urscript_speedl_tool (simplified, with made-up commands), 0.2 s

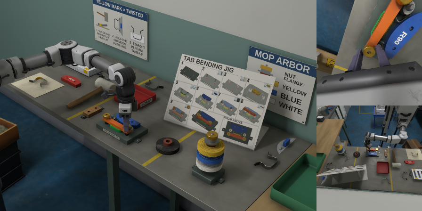R -110 951 1418, 1 100 0, 0 0 100, 36. Base. Camera 1816, 1 52 86, 100 -2 0

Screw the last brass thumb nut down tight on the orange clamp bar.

speedl(in_tool([0.000, 0.000, 0.000, 0.00, 0.00, 0.00]), a=5)
rq_move(158)
set_base([0.000, 0.000, 0.00])
